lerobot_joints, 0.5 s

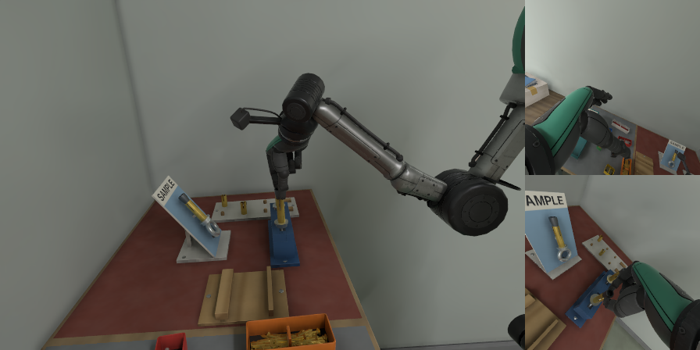R joints 26 0 6 108 -41 -112 52, 469 -359 150, 1 -1 -100, 18 -98 1, 5, tips 16 32 124, 16 60 126, 6 44 70, -10 42 62, -21 41 55. L joints 100 52 -38 131 71 -102 117, 393 118 569, 49 -63 -60, -82 -56 -8, 96, tips 15 12 123, 21 -106 124, 4 -106 125, -13 -107 122, -28 -104 102. Torso joints 308. Base. Camera 532 255 398, -4 -94 -33, -100 7 -7
{"right_j1.pos": 26.2, "right_j2.pos": 0.4, "right_j3.pos": 5.7, "right_j4.pos": 108.2, "right_j5.pos": -41.2, "right_j6.pos": -112.0, "right_j7.pos": 51.9, "right_grip.pos": 5, "right_thumb_x.pos": 16.0, "right_thumb_y.pos": 32.1, "right_thumb_z.pos": 124.4, "right_index_x.pos": 15.7, "right_index_y.pos": 60.1, "right_index_z.pos": 125.8, "right_middle_x.pos": 6.2, "right_middle_y.pos": 44.3, "right_middle_z.pos": 69.8, "right_ring_x.pos": -9.7, "right_ring_y.pos": 42.2, "right_ring_z.pos": 62.1, "right_little_x.pos": -21.1, "right_little_y.pos": 40.7, "right_little_z.pos": 55.5, "left_j1.pos": 99.5, "left_j2.pos": 52.5, "left_j3.pos": -37.6, "left_j4.pos": 130.9, "left_j5.pos": 70.7, "left_j6.pos": -101.9, "left_j7.pos": 116.9, "left_grip.pos": 100, "left_thumb_x.pos": 15.0, "left_thumb_y.pos": 12.0, "left_thumb_z.pos": 123.1, "left_index_x.pos": 21.1, "left_index_y.pos": -105.7, "left_index_z.pos": 124.2, "left_middle_x.pos": 4.0, "left_middle_y.pos": -106.2, "left_middle_z.pos": 125.3, "left_ring_x.pos": -12.6, "left_ring_y.pos": -106.9, "left_ring_z.pos": 121.5, "left_little_x.pos": -28.1, "left_little_y.pos": -104.4, "left_little_z.pos": 102.2, "t1.pos": 308.4, "forward.pos": 0.0, "left.pos": 0.0, "turn_left.pos": 0.0}

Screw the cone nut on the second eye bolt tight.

{"right_j1.pos": 26.2, "right_j2.pos": 0.3, "right_j3.pos": 5.7, "right_j4.pos": 108.2, "right_j5.pos": -41.2, "right_j6.pos": -112.0, "right_j7.pos": 52.0, "right_grip.pos": 7, "right_thumb_x.pos": 3.4, "right_thumb_y.pos": 32.7, "right_thumb_z.pos": 124.4, "right_index_x.pos": 28.0, "right_index_y.pos": 60.9, "right_index_z.pos": 125.8, "right_middle_x.pos": 6.1, "right_middle_y.pos": 44.2, "right_middle_z.pos": 69.8, "right_ring_x.pos": -9.7, "right_ring_y.pos": 42.2, "right_ring_z.pos": 62.2, "right_little_x.pos": -20.8, "right_little_y.pos": 40.8, "right_little_z.pos": 55.4, "left_j1.pos": 99.5, "left_j2.pos": 52.5, "left_j3.pos": -37.6, "left_j4.pos": 130.9, "left_j5.pos": 70.7, "left_j6.pos": -101.9, "left_j7.pos": 117.0, "left_grip.pos": 100, "left_thumb_x.pos": 15.0, "left_thumb_y.pos": 12.0, "left_thumb_z.pos": 123.1, "left_index_x.pos": 21.1, "left_index_y.pos": -105.7, "left_index_z.pos": 124.2, "left_middle_x.pos": 4.0, "left_middle_y.pos": -106.2, "left_middle_z.pos": 125.3, "left_ring_x.pos": -12.6, "left_ring_y.pos": -106.9, "left_ring_z.pos": 121.5, "left_little_x.pos": -28.2, "left_little_y.pos": -104.4, "left_little_z.pos": 102.2, "t1.pos": 308.4, "forward.pos": 0.1, "left.pos": -0.1, "turn_left.pos": 0.0}
